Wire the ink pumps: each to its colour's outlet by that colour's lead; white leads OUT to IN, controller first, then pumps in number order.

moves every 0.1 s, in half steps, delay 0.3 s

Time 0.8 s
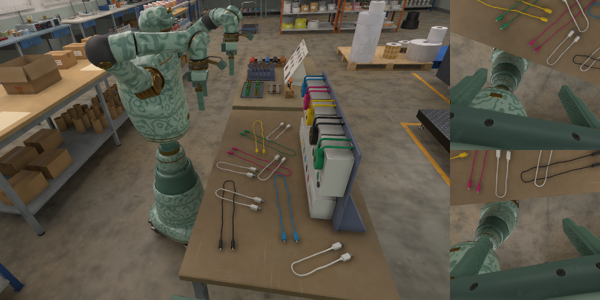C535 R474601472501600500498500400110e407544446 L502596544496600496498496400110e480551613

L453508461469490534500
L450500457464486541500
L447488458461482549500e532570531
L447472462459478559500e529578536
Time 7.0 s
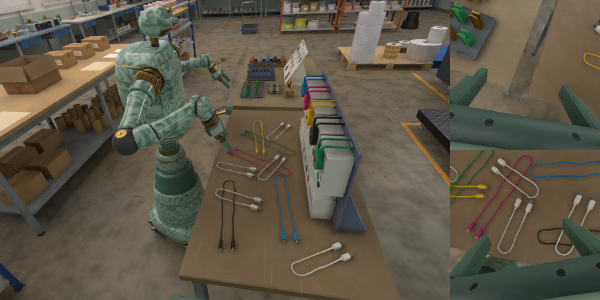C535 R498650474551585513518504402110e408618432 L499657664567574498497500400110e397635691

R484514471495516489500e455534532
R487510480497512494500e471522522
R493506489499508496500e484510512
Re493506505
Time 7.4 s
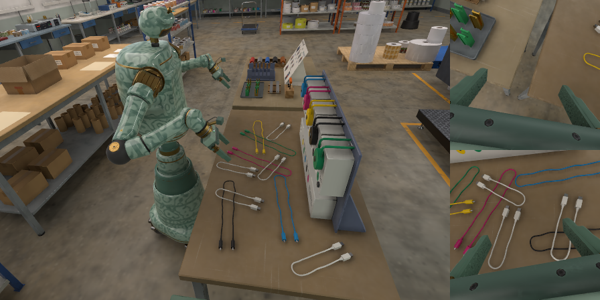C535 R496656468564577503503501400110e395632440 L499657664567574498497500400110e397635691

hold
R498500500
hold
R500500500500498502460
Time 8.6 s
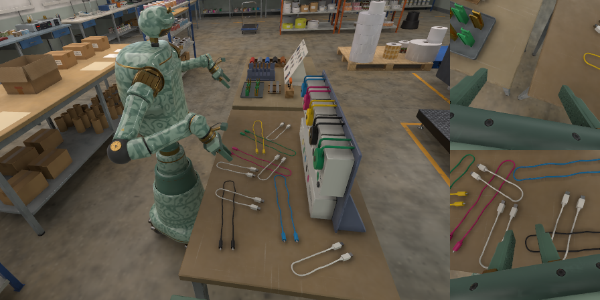C535 R499663467557582509515500401032e401627436 L499657664567574499497500400110e397635691

R461536474481444532500
R446532466478446529500
R433528456474446527500
R430528452474448525500
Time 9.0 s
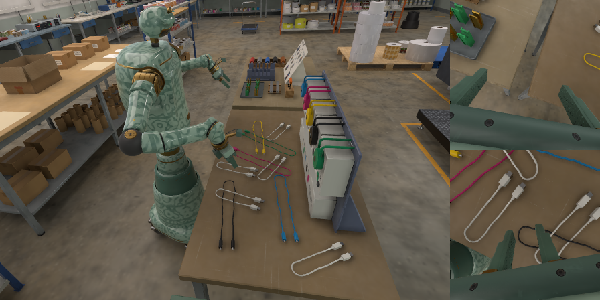C535 R500673466530594518552500415032e416616431 L499658664567574499497500400110e397635691

R440534455477456519500
R456544466482468512500
R474554480491482507500
R491556493
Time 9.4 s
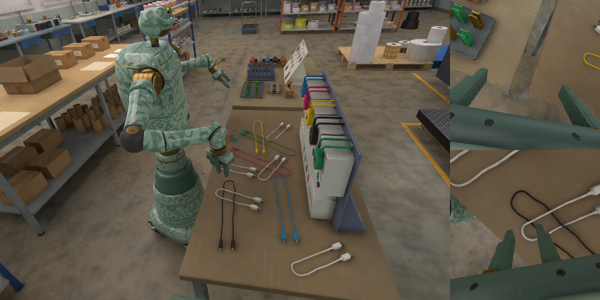C535 R487679458506600508581500441032e417611430 L499657664567574498497500400110e397635691

R498542498
R500522500498500500500
hold
hold
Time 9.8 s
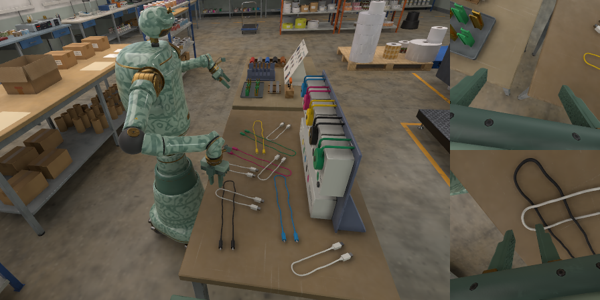C535 R481690453499600501589501454032e416615430 L499657664567574498497500400110e397635691

hold
R500500500
R500502500500500500495
R498504502
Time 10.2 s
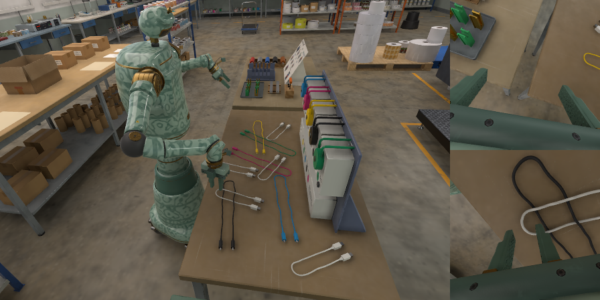C535 R482693453500600500589500454032e416618431 L499657664567574499497500400110e397635691

R495508503
R495510503500498500500
R495510503
R495510503500498500500
R496510501
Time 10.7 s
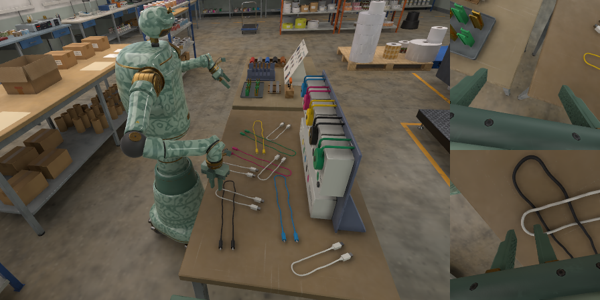C535 R481694453499600500589500454027e416618431 L499657664567574499497500400110e397635691

R498510500
R500508500
R502508500e495514505
R500508500
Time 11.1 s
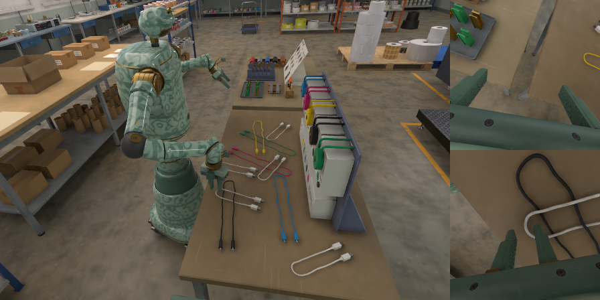C535 R480696454499600500590500456027e415619432 L499657664567574499497500400110e397635691

R500508500
R498510500
R500510500
R500508500
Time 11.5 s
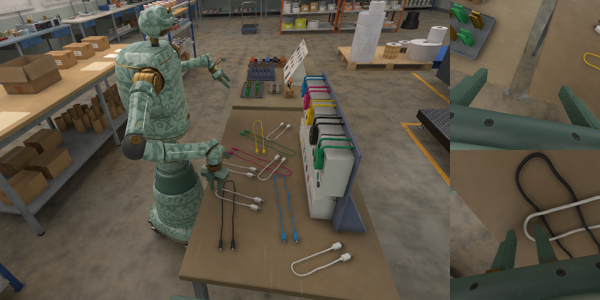C535 R480698454499600500589500455027e415622433 L499657664567574499497500400110e397635691

R500508500
R500508500
R500508500
R500500500
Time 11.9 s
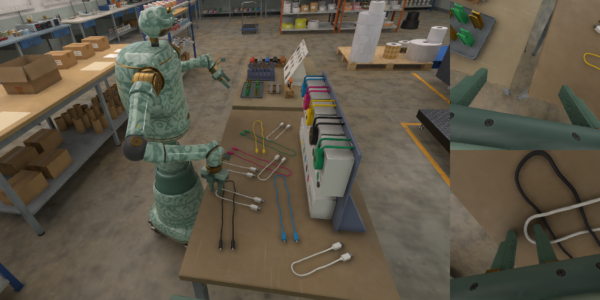C535 R480700454499600500590500455027e415623433 L499657664567574499497500400110e397635691

hold
hold
hold
hold
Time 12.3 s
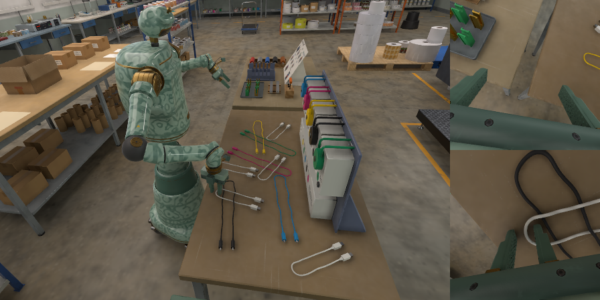C535 R480701454500600500590500455027e415624434 L499657665567574498497500400110e397635691

hold
R500498500500500500473
hold
R498498500
hold
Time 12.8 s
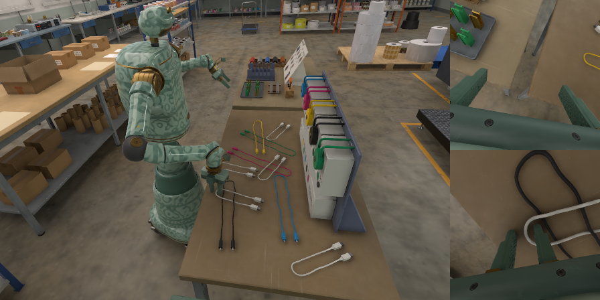C535 R480701454499600500589500455025e415624434 L499657664567574499497500400110e397635691

hold
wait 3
R500494500
R502486500
R504468499
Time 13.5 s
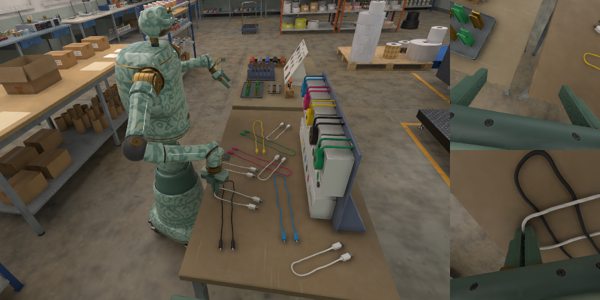C535 R480701454499600500590500455003e415624434 L499657664567574499497500400110e397635691

R508450497
R511436493
R513428494
R518422490
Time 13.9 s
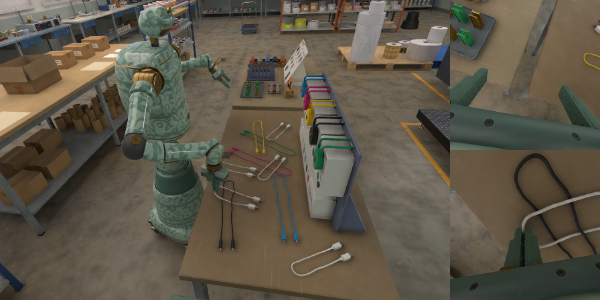C535 R481696454500600500590500455003e415621433 L499657664567574499497500400110e397635691

R526414487
R533406482
R537402481
R535404483500502500500
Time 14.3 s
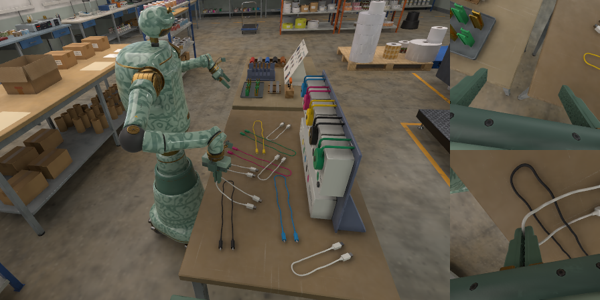C535 R484681452500600499590500456003e417611430 L499657664567574499497500400110e397635691

R528406488
R517410492
R509412495
R504422499
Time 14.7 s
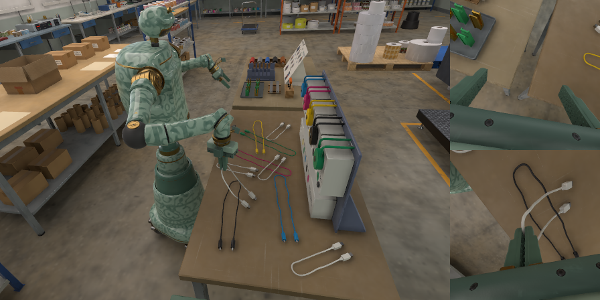C535 R491661448500600500589500455003e421607429 L499657664567574499497500400110e397635691

R502432498
R500454500
R500474500
R500490500
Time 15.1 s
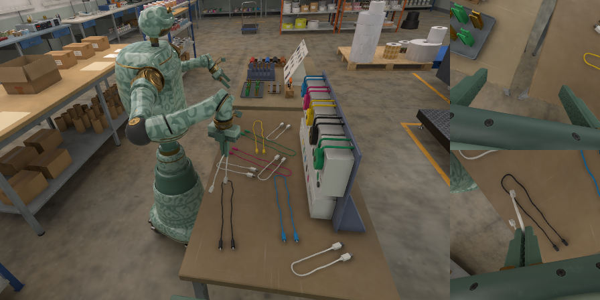C535 R493643448500600499589500455003e425604429 L499657664567574499497500400110e397635691

hold
hold
hold
hold
